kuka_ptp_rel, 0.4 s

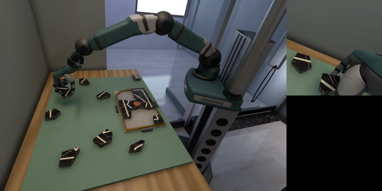R joints -26 57 58 32 17, 720 353 88, -12 14 -98, 97 22 -8, 28, tips 15 16 125, 15 74 125, 6 44 63. Torso joints 629. Base. Camera 261 866 515, 13 -82 -56, -97 -23 11

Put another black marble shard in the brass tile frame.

PTP_REL {A1 -1.28, A2 0.59, A3 -5.18, A4 16.55, A5 -24.46}
GRIP(12.9)
